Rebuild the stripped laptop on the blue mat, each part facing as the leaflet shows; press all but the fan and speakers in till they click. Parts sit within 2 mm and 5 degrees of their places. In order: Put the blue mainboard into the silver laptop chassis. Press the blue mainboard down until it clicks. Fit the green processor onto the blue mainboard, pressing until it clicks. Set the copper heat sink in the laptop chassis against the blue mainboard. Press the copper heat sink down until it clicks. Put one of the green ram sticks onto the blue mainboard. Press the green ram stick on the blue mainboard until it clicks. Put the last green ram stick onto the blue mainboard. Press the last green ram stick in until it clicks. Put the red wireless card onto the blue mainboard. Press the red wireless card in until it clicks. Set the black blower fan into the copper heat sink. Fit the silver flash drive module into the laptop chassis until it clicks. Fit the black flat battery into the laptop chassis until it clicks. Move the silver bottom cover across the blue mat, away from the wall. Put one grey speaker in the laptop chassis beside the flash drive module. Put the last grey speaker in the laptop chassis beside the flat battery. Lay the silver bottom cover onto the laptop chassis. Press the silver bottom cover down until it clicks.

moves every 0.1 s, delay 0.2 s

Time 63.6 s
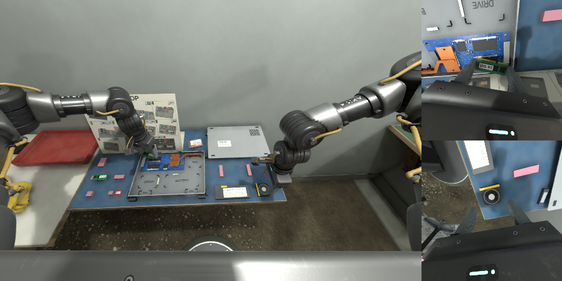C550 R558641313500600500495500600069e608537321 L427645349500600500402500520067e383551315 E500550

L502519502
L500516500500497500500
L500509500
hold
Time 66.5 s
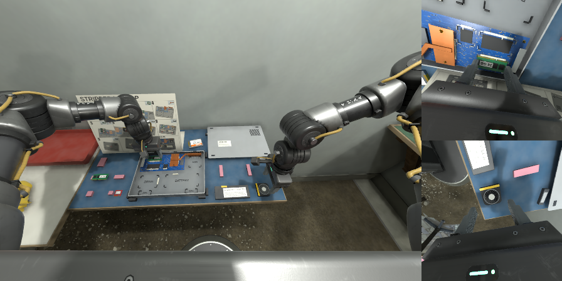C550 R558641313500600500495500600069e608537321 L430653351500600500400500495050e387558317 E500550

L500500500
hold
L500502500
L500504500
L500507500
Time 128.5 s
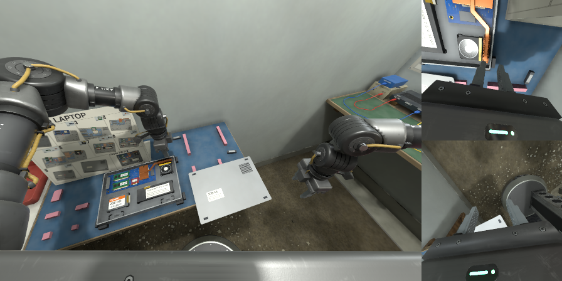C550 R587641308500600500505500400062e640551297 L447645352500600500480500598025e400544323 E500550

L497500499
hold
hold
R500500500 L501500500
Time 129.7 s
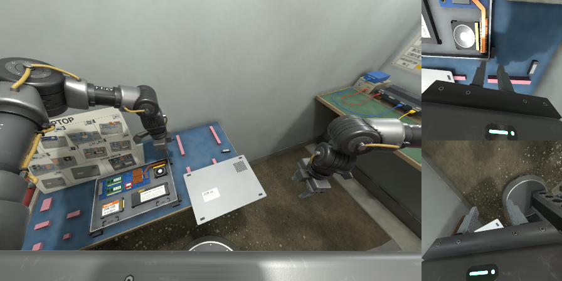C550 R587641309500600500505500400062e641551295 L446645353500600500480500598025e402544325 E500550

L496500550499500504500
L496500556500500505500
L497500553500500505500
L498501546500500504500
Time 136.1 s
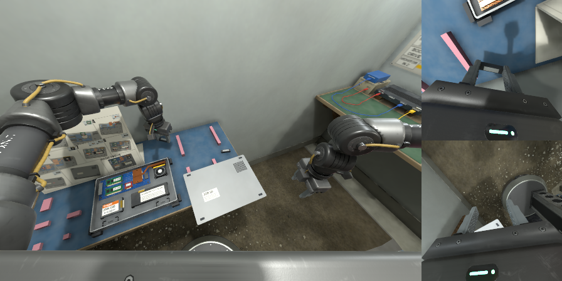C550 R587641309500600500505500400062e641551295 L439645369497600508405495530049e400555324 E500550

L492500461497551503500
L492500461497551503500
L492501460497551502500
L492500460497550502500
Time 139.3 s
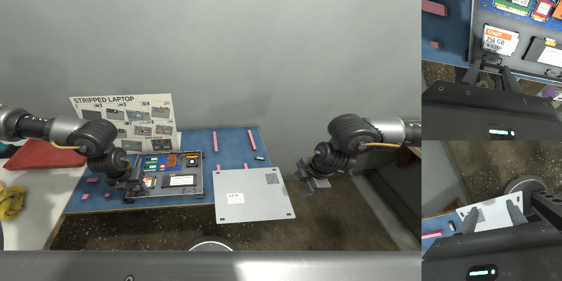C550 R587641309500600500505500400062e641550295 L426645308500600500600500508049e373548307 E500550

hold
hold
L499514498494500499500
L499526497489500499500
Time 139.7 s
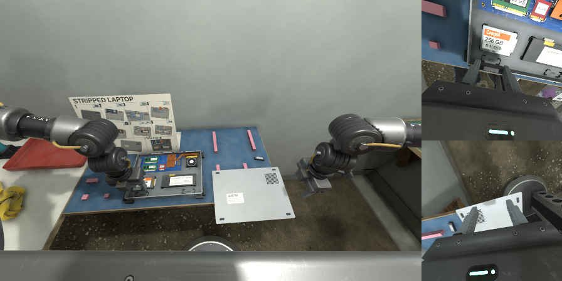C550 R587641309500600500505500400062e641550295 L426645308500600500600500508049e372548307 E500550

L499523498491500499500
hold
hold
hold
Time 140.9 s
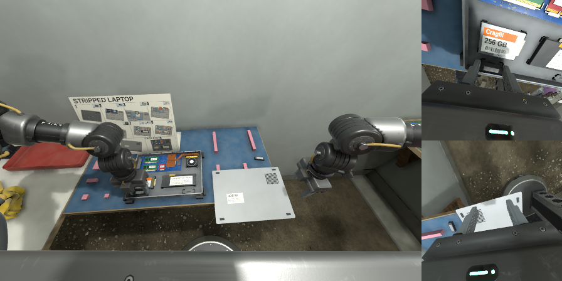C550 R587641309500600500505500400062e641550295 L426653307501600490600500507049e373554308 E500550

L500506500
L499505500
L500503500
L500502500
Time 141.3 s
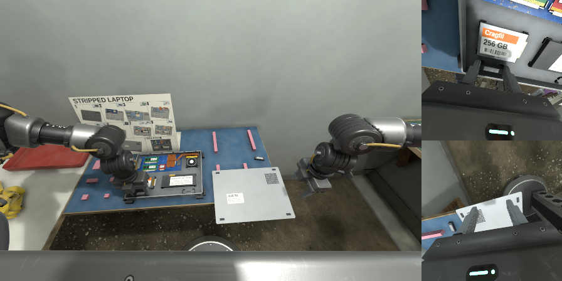C550 R587641309500600500505500400062e641550295 L426656307501600490600500507049e374556308 E500550

hold
hold
L500501500499499500510
R499500501500499500500 L500499500500499500506
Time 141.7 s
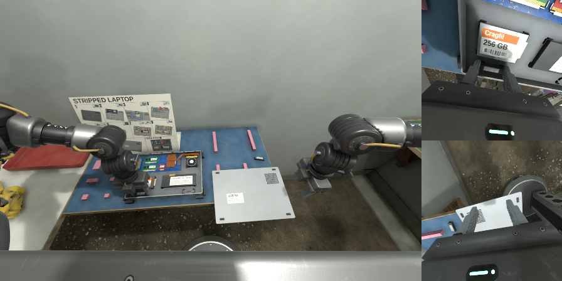C550 R587641309500600500505500400062e641550295 L426656307500600490600500507049e374557308 E500550

R497500506500495500500e494496506 L500494500
R493501513500489500500e491491512 L499486500
R486501525500478500500e481490522 L496476500
R479502536500467500500 L491470503501500500490
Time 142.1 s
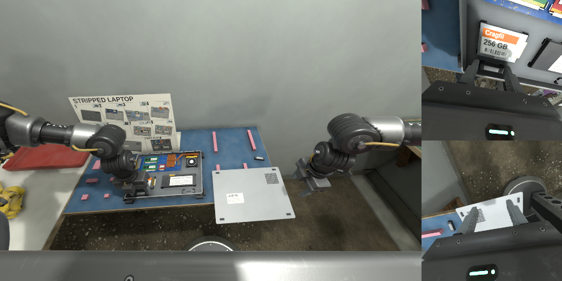C550 R586641310500600500509500400062e640549295 L426654307500600490600501508055e374556308 E500550

R473503547500458500500 L477472507504500500500
R470504553500453500500 L464479511506500500495e470482468
R468504555500451500500 L463487510506500500500
R468504554501451500500 L471492507505500500500
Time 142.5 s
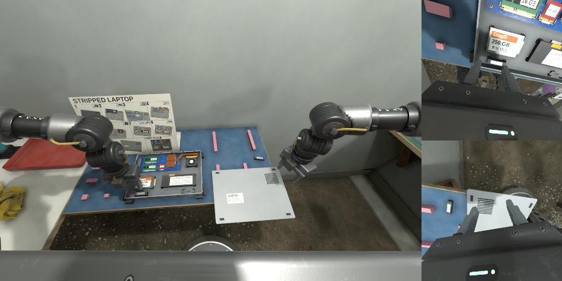C550 R578642325500600499553499415062e631547306 L420644309500600494600500508040e369548304 E500550

R471504550501455500500e460498527 L485496504503500501500
R476505545501461500500e462496523 L495498502
R484509533501472501500
R490514520501482501500
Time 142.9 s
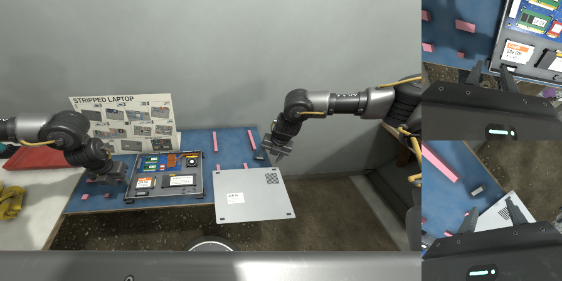C550 R566643346501600499593499464062e615547318 L411640311500600500600500508040e360545293 E500550

R496517508500491500500
R498514502 L500500500
R500509500
hold
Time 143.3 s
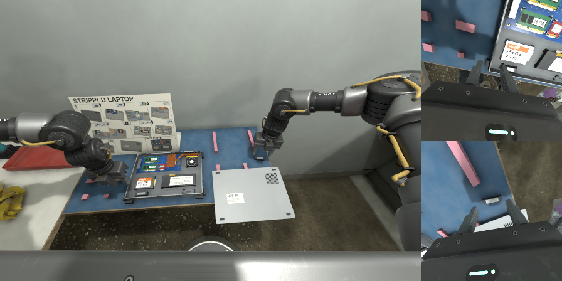C550 R562649353500600499599500486062e606549323 L411641311500600499600500508040e360545293 E500550

hold
hold
R501502499
R501504499
R501509500
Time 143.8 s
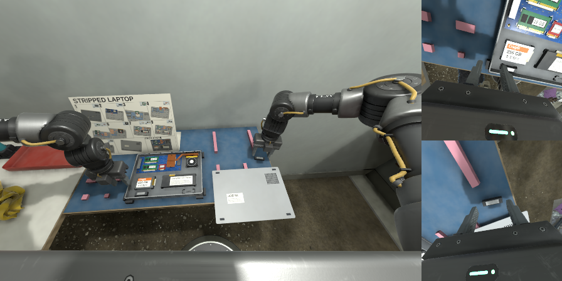C550 R562651353500600500599500486062e605551323 L411641311500600499600500508040e360545293 E500550

R500512500501501500500
R500514499
R501513499
R501510500
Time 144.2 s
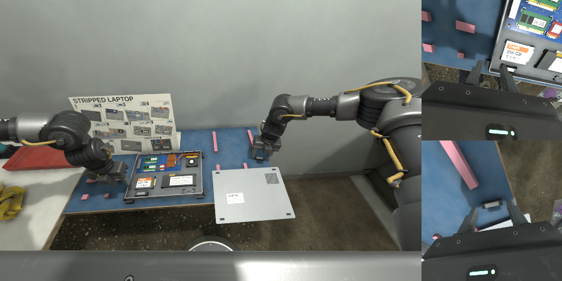C550 R562654353500600500599500485062e605553323 L411641311500600499600500508040e360545293 E500550

R500507500
hold
R500501500
hold
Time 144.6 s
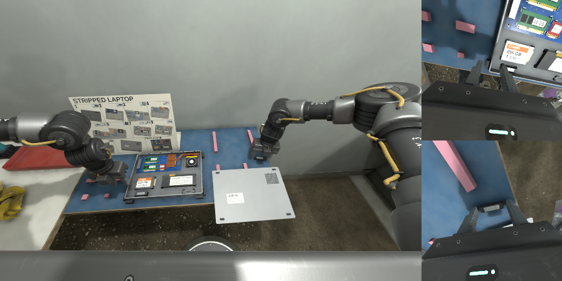C550 R562658353500600500599500485062e605556323 L411641311500600499600500508040e360545293 E500550

R500500500500500501475
hold
hold
hold
hold
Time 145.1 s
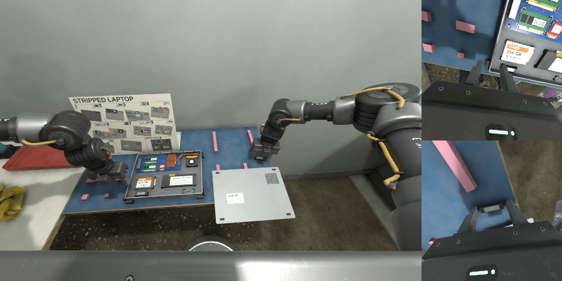C550 R562658353500600500599501485057e605556323 L411641311500600499600500508040e360545293 E500550

hold
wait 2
R501493500
R500485500
R498474499
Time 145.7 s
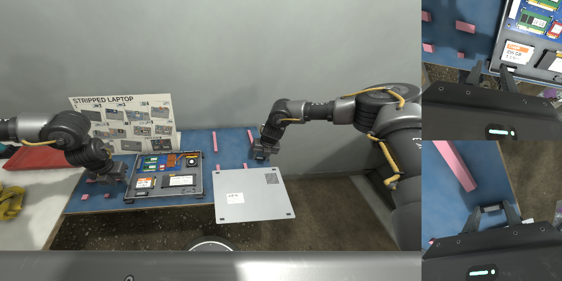C550 R562658353499600500599501485049e605556323 L411641311500600499600500508040e360545293 E500550

R495468496
R485470492500499499500
R474480487500498499500e487486506
R459491480499497500500e475492511
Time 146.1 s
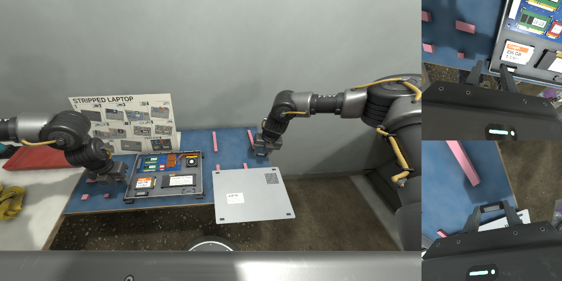C550 R561648352499600501599501485049e606550323 L411641311500600499600500508040e360545293 E500550

R449497475499496500500
R442500472500495500500
R442501471500495500500
R442500471500496500500
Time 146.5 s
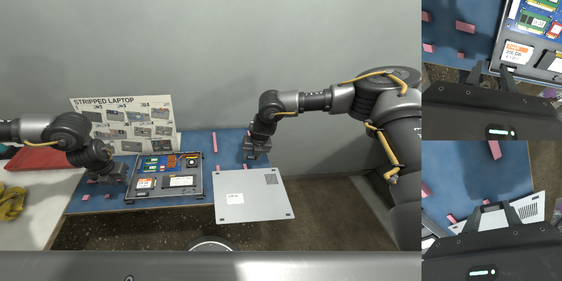C550 R544646344500600500599500490049e598548326 L411642311500600499600500508040e360546293 E500550

R441499471500496500500
R442500471500495500500e444502507
R441500471499495500500
R442500471499496500500
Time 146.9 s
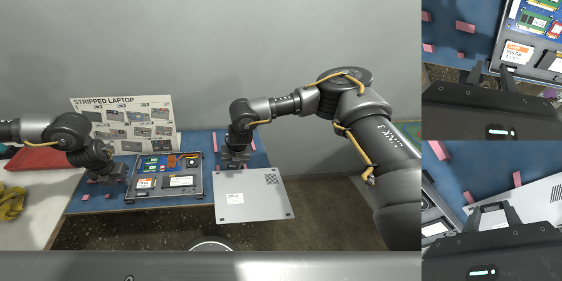C550 R521645332500600501600500496049e579550331 L411642311500600499600500508040e360546293 E500550

R441500470499496501500e438498496 Le500500499
R442500471500496501500e438492492
R443500472500495500500e438495488
R448500475500496500500e446499487
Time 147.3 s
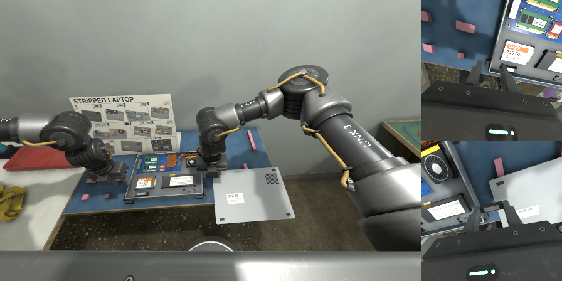C550 R498644321500600500600500502049e555549331 L411641311500600500600500508040e360545293 E500550

R458503478500497500500e456504486
R472510486500498501500e472511491
R484517492e484520495
R494518497e494521498
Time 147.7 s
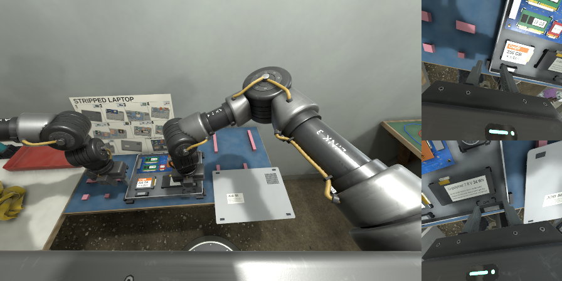C550 R479646311501600500600499507049e533549326 L411641312500600500600500508040e361545294 E500550

R499515499
R500507501
hold
hold
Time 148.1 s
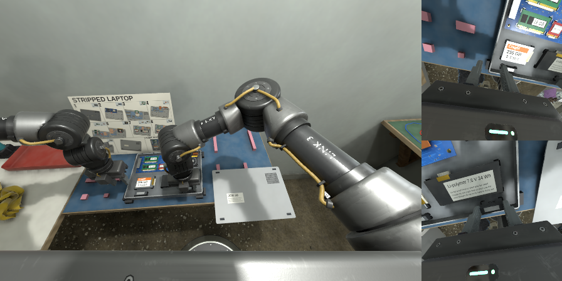C550 R476651310500600499600500507049e529555324 L411640311500600499600500508040e360544293 E500550

hold
R501502499501500500500
R501505499
R501506499
R500506499
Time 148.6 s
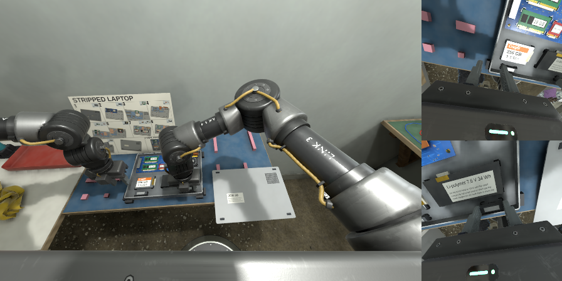C550 R476651310500600500600500507049e529555324 L411640311500600499600500508040e360544293 E500550

R500506500
R500506500
R500504500
R500503500
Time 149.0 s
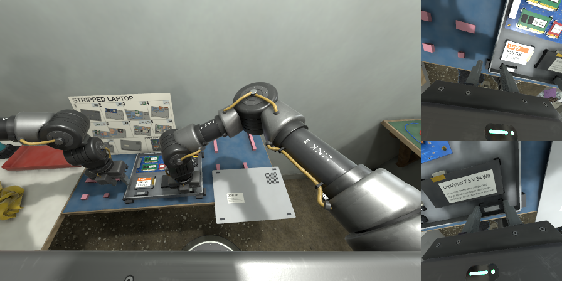C550 R477654309500600500600500508049e529557324 L411640311500600499600500508040e360544293 E500550

hold
R501501500500500499500
hold
L500500500
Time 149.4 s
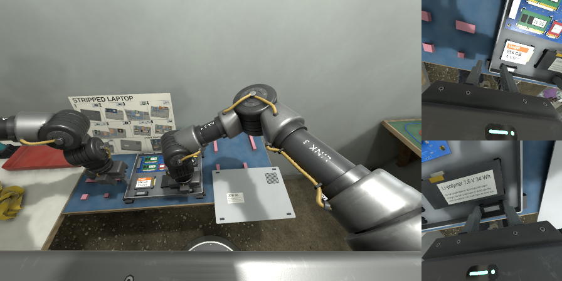C550 R476655310499600500600500507049e529558324 L411640311500600500600500508040e360544293 E500550

hold
R501501500500500500510
R501500500500500500506
R501496500 L504500500500499500500
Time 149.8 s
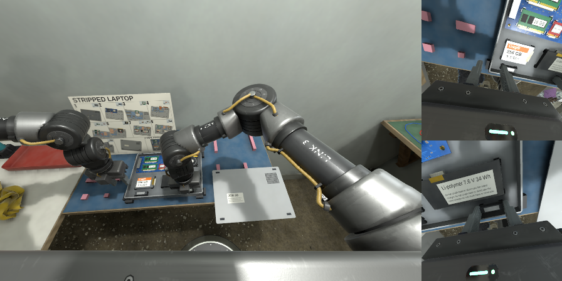C550 R477655310500600501600500507049e528558324 L411640311500600499600500508040e360545293 E500550

R500489500 L510500499501495500500
R502480500 L523501498501489499505
R505473500500502500500 L539501497501481499500
R516473500500506500500 L553501496501474499509
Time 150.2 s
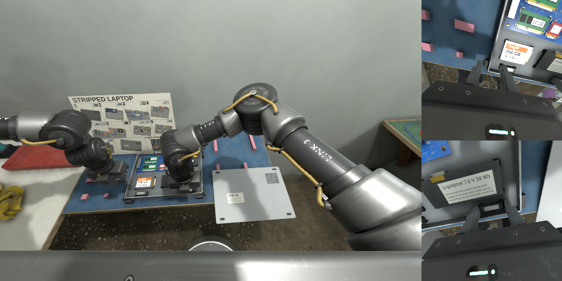C550 R477653309500600500600500508055e529557324 L412640311500600500599500511040e361545294 E500550

R530482501501512500500 L562501496502469499500
R546492502501518501503e538487512 L566502495502467498505e566500550
R558498501501523501500 L568502495502466498500
R564499501501525501505e557490512 L567502494501466498504
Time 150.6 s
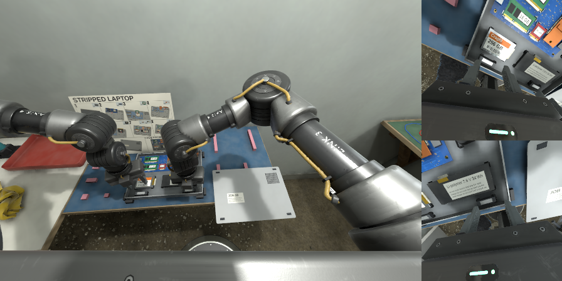C550 R482644310500600501600500500055e535551327 L431641310501600502591498541049e376546310 E500550

R567500500501526502500 L567503494501466497500
R566499501501526502500 L566502495501466497505
R566500501500527501500e566499500 L565502495501466497500
R566500501500527501504e568498495 L566502494501466497504
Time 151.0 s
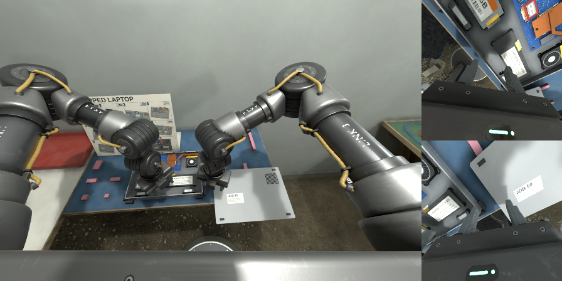C550 R506644310498600503594503467060e556548331 L457643308502600505563495578058e406547326 E500550

R566500502501527502500e571498490 L566502494501466496500
R566500501501526502500e575500484 L560503495501469496503e566499498
R566499501501526502500e576497477 L551505496501474497500e556494495
R566500501500526502503 L536511497501482497500e539499495
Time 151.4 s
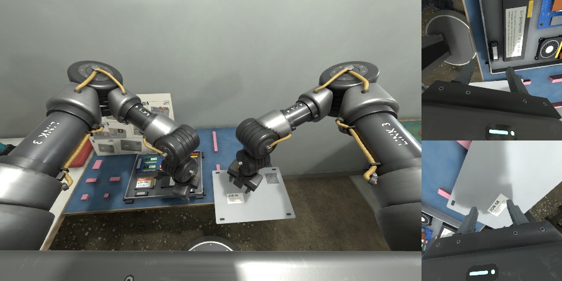C550 R532643311497600505576505435064e583547330 L483643306503600508522492597067e436548331 E500550

R566500501500527502500 L520519498500489498500
R565499501500527502500 L508520499500495499500
R564499502500526503500 L501517500
R560501501500524503503 L500511500
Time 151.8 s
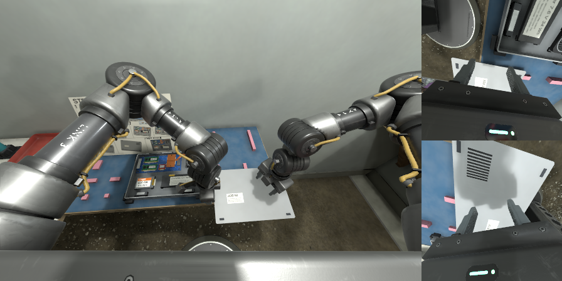C550 R558644312496600507548508412067e614548319 L499648305504599510494491599070e453549330 E500550

R551504500500520502500
R536510500501515501500e528505466
R520518501500509500500
R509520501
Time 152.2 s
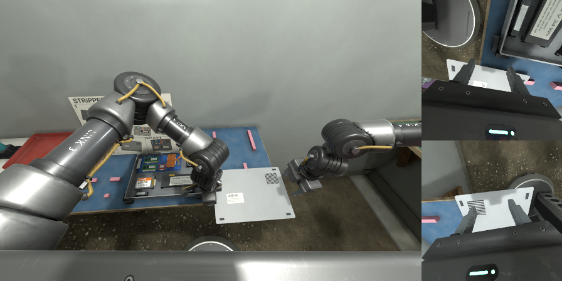C550 R582644312494599509516509402070e639549297 L499653305504599510492491599070e454554330 E500550

R503517501500501500500
R501510501
R500504500
hold
